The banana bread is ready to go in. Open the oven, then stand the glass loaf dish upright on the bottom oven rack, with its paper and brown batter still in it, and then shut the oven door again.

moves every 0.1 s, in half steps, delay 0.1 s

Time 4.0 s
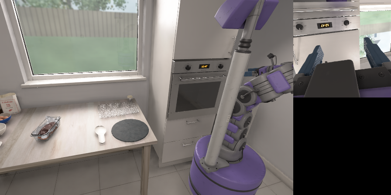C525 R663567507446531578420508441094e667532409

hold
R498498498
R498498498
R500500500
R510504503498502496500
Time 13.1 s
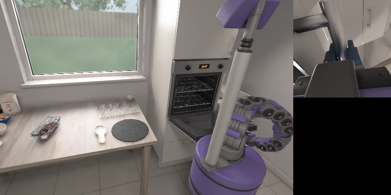C525 R700709522461532587509595469026e713630452

R494570498518504503500e505606510
R492558501514504503500
R494540500510504503500
R492528501506504500516e496546500
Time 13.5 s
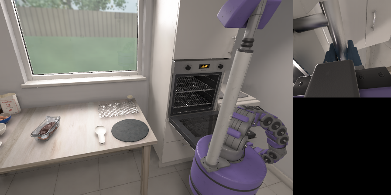C525 R701724522462519590505598482026e714654456

R492512499
hold
hold
hold
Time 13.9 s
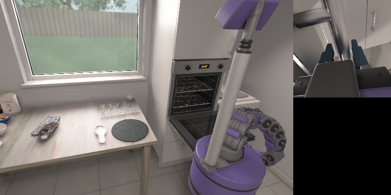C525 R699727522463517591505599484042e713659455

hold
hold
R500498500
hold
R501496492
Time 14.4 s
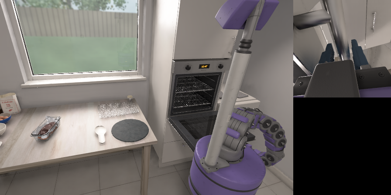C525 R700727523463517591505599484042e714659456

R508494473e512500475
R518492449e526498450
R526486424
R525472412500500500496
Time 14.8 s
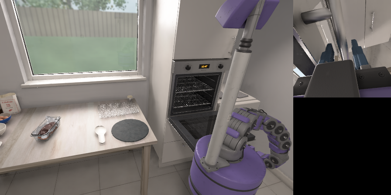C525 R703727515463517591505598483042e716659450

R519446419496498500500
R511426439492498499500
R501412468492498497500
R493404489492498497500
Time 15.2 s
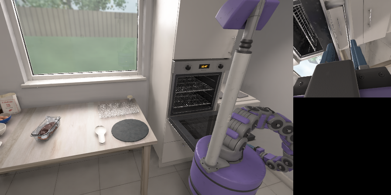C525 R706714499464521591506598480038e720647434

R490404505490498497500
R485404517490498497500
R470420542492498499500
R458442571494496500500
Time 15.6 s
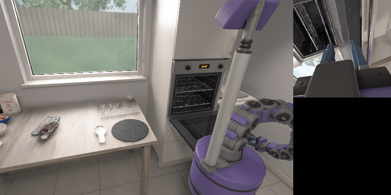C525 R704694502464529589508596472038e719623426

R455468589
R452486594
R452494596500498502500e482500597
R450494598
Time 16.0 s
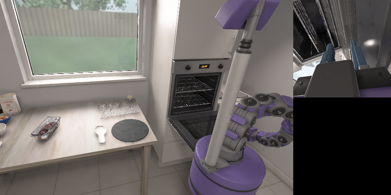C525 R694689521462531587508595470038e714616439

R450496598500498500500
R452496598
R452494596500498500500
R450494596
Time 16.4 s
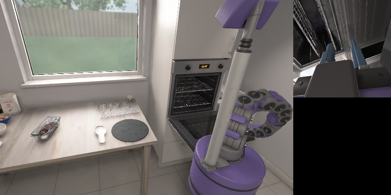C525 R684689543460531586508595470038e708616461

R450494598
R450494598502500500500
R452494596
R450496596500500500500
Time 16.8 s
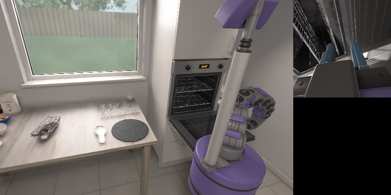C525 R673689565458531586509595470038e697616482

R450496596e442504594
R452494596500500500500
R452494594
R448494596500500500500
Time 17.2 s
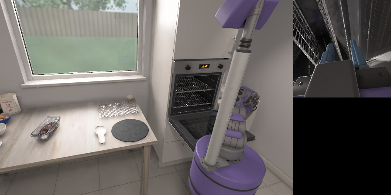C525 R663689586457531585509595469038e685617502

R450492594502500500500
R450494594502500500500
R454496595
R453498588500500500500
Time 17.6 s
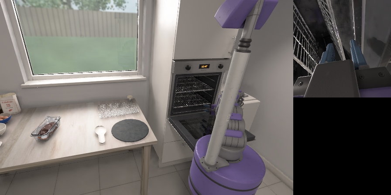C525 R653689608455531584509595470038e670622518

R456504575
R465504561
R470508546
R475508538
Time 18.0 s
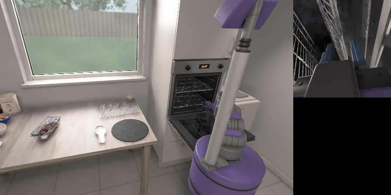C525 R645691624454532583509595469038e660630529

R486502523
R496500506
hold
R496496498502500500462
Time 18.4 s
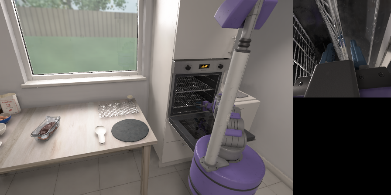C525 R643693629455531584509595469038e656634532

hold
R498498498
hold
hold
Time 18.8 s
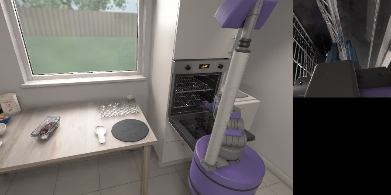C525 R642693629455531584509595470017e656635532

hold
hold
hold
hold
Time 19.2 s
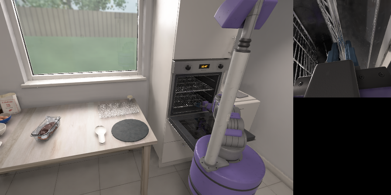C525 R642693629455529584509595471017e656636532

R503496486
R506496472
R514496453
R519496437
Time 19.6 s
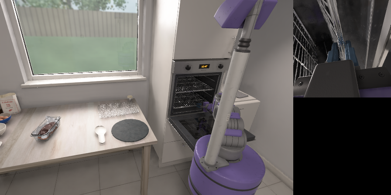C525 R643693625455529585508596472017e657634530

R522494422494500500500
R527494412e551454460
R528494404e562460449
R530494400496498500500
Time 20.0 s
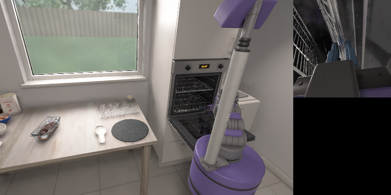C525 R648693607456530585508595471017e664626522

R528494402
R528492406
R523492414
R520492425
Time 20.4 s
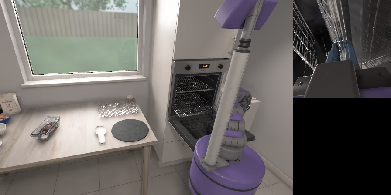C525 R654692587456530585508595471017e676621507

R515492443
R509492459
R504490478
R499490490
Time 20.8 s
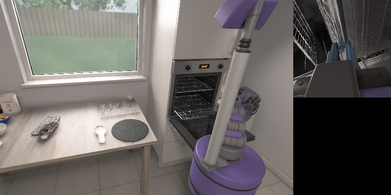C525 R657692576456530585508595471017e684620497

hold
hold
R498490496498498500517
hold
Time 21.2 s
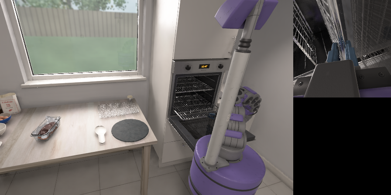C525 R658692576456530585508595471017e684620496

R498494494
hold
R505498486498500500500
R515490469498502500500
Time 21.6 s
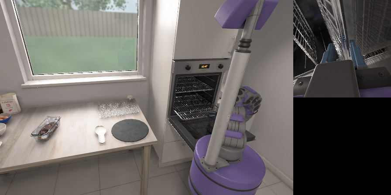C525 R657691575455530584509595470034e685619496

R517478459494498496500
R513470463491488491500
R506462474485480487500
R499464488481476484500
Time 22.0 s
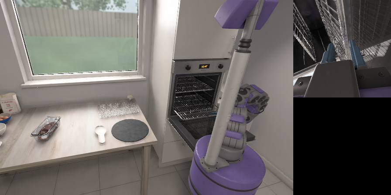C525 R661687568453537580514593466034e690612490

R492466495482474480500
R488466501482472478500
R488470501484474477500
R488476503488476473500
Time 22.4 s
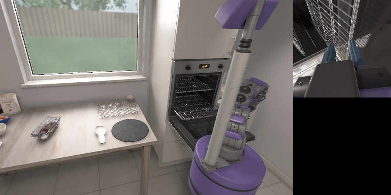C525 R659680567445557561539582458034e686592499

R486478503490476471490
R486478505492478471500
R485478507496478470500
R485478507498478470500
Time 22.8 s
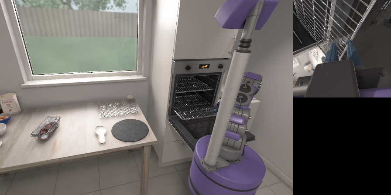C525 R657676569450571549560570461024e679583504

R483480509501480468500
R483478511503482468500
R483476513503482468500e432466521
R483480515505482466500e428472520
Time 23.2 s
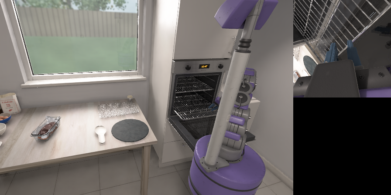C525 R653672571461581543580553472024e666575509

R483482515507484466500
R481478516507486466500
R481478516505488464500
R481480516505488464500
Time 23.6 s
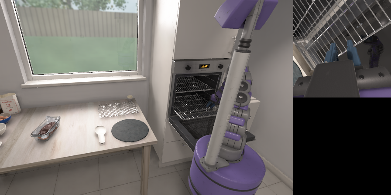C525 R650668575478588543594531485024e651568512

R483484515504490470500
R487486509504494478500
R492490505503498484500
R496492502
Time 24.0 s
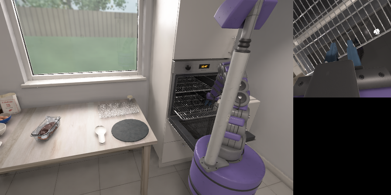C525 R647666578493589544599512492024e637565513

R498494500500500498500
R500496498
hold
hold
B500503500
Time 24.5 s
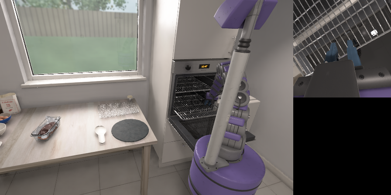C525 R647666579495589544599510492024e634565513

B501507500
B501512500
B501516501
B502519501
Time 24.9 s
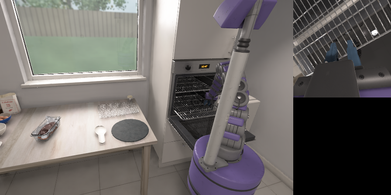C525 R644666578495589544599510492024e629565512

B503522501
B503526501
B503530501
B503533502
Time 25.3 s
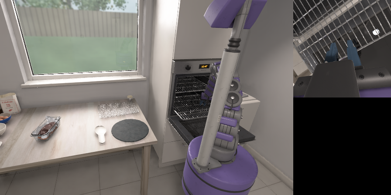C525 R634666577495589544599510492024e620565511

B504537502
B504540502
B504543502
B505546502
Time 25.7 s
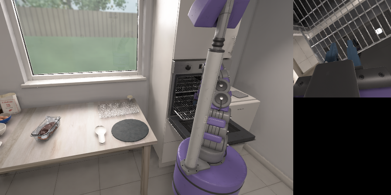C525 R617666574494589544599510493024e604565508

B505549502
B505552502
B506555503
B506558503
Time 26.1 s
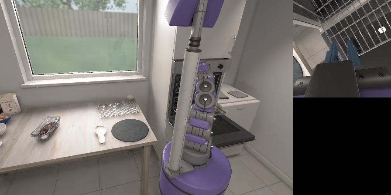C525 R595665570494589544599510493024e582565503

B506560503
B506562503
B507564503
B507565503
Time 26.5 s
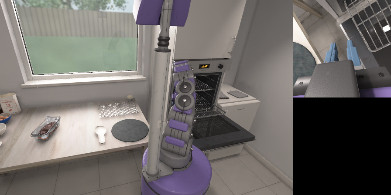C525 R567665565494589544599510494024e555565498

B507567503
B507569503
B507571503
B507572503
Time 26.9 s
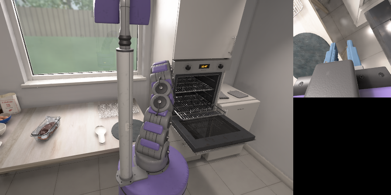C525 R536665559493589544599510495024e525565492

B507572503
B507573504
B508574504
B508574503
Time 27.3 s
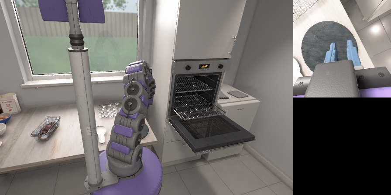C525 R502665552493589544599510496024e492565485

B507574503
B507574504
B508573504
B508573503
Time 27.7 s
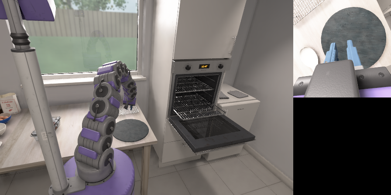C525 R468665544492589544599510497024e459565478

B507573503
B507572503
B507571503
B507569503
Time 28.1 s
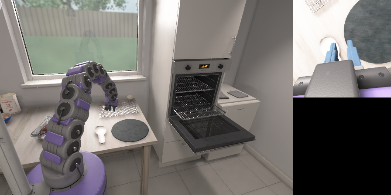C525 R435665537492589544600510498024e426565470

B507568503
B507566503
B507564503
B506563503
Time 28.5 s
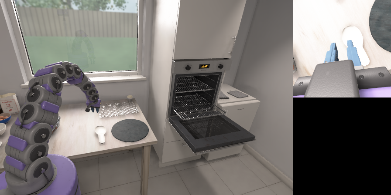C525 R403665529492589544600510499024e396565463

B506561503
B506558503
B506555503
B505553502
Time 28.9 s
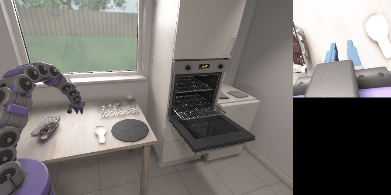C525 R375665523491589544600510500024e368565456

B505550502
B505547502
B504544502
B504541502
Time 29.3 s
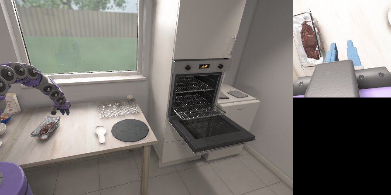C525 R352665517491589544600510501024e346565450

B504538502
B504535502
B503531502
B503527501
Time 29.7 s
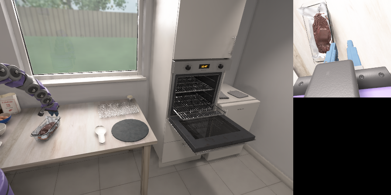C525 R334665512491589544600510501024e329565445

B503524501
B502520501
B501516501
B501513500
